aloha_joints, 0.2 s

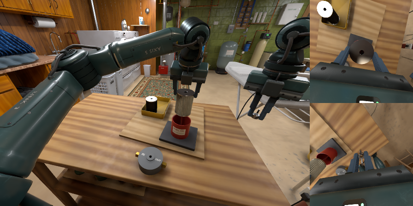R joints 123 35 -108 86 -63 95 -107, 486 -183 233, -1 0 -100, -43 -90 0, 17. L joints 108 16 -83 80 -93 96 -117, 541 36 247, 34 0 -94, -1 -100 0, 66. Torso joints 254. Base. Camera 115 27 446, 82 26 -51, 30 -95 0
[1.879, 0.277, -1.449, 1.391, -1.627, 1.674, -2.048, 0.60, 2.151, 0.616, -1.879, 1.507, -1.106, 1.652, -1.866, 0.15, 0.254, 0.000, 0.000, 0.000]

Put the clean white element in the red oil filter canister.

[1.824, 0.299, -1.479, 1.452, -1.666, 1.624, -2.010, 0.57, 2.151, 0.616, -1.879, 1.507, -1.106, 1.652, -1.866, 0.00, 0.254, 0.000, 0.000, 0.000]
